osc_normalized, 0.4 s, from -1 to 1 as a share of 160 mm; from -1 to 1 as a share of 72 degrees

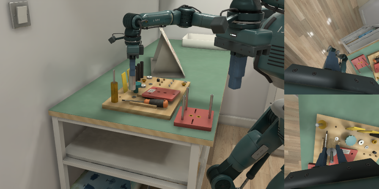R 555 -263 951, 1 -1 -100, -7 -100 1, 28. L 390 306 1104, 0 0 -100, 32 -95 0, 0. Base. Camera 673 837 1310, -13 -91 -39, -99 14 1

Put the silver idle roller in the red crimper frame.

[-0.440, 0.329, 0.168, -0.001, 0.004, -0.083, 0.67, 0.000, 0.000, 0.000, 0.000, 0.000, 0.000, 0.99, 0.000, 0.000, 0.000]
